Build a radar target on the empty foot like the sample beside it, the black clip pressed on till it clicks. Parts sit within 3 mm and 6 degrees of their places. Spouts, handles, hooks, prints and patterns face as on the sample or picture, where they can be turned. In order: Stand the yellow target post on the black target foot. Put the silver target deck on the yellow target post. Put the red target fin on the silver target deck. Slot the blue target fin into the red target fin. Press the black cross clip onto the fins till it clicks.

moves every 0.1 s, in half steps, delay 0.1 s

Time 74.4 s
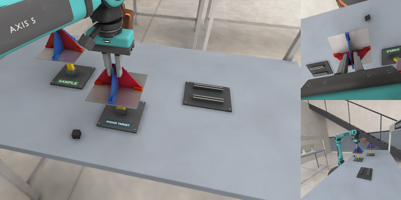C546 R477594362499600498402500520018

R499466499
R499452499
R495448491503498500525
R487462482504494499500
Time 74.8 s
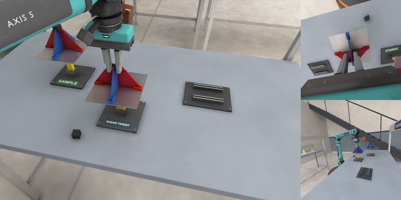C546 R477589362499600499402500520020

R473482465510492499500
R456504443514488498500
R441526427519486497500
R429546419521484497500
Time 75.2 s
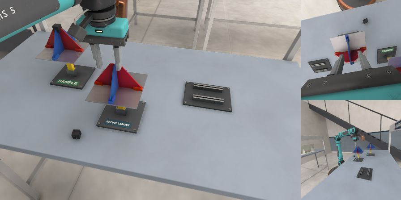C546 R473587356500600504401499515043

R424566426521486497500
R425582439520486498500
R427596453516488499500
R432604467513490499500
